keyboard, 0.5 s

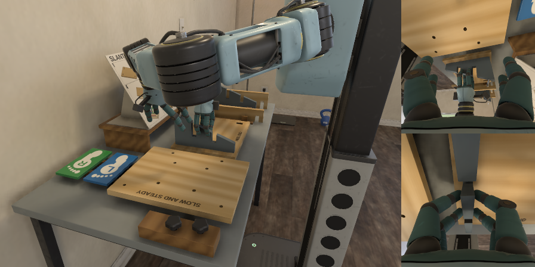R 15 406 902, 0 100 0, 32 0 95, 13, tips 18 -15 130, 19 14 130, -19 15 130, -19 -15 131. L -99 294 744, 23 91 35, -83 0 56, 112, tips 19 66 131, 19 -66 131, -19 -66 131, -19 66 131. Base. Camera 499, 0 42 91, 100 0 0

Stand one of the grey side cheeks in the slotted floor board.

R> d8 r56 w24 z19 thumb 1 -10 1 index 0 10 0 middle 0 8 0 ring 0 -11 0
